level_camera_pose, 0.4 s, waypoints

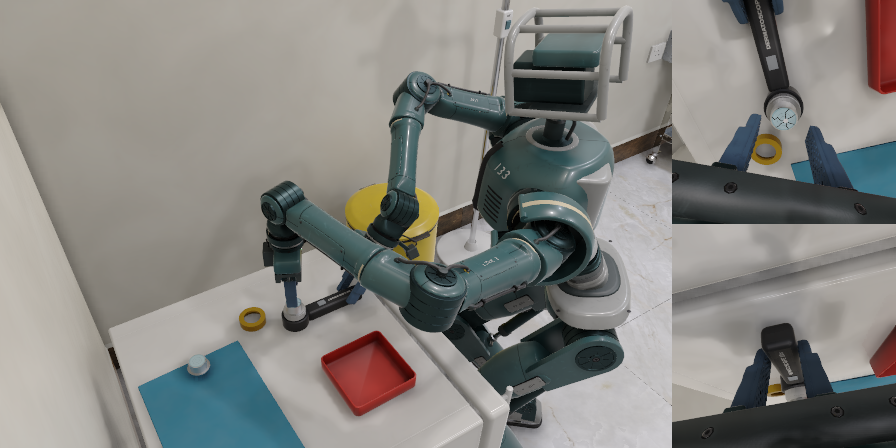R -5 869 863, -51 81 -28, 48 0 -87, 30. L -112 800 804, -1 100 -1, 5 -1 -100, 48. Base. Camera 892, -2 62 78, 100 3 0
R499717466449581472548500413030 L472700451499600499505499400048 B500500500

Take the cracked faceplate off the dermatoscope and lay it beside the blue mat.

R499717466449582472548500413016 L472708451499600499505499400048
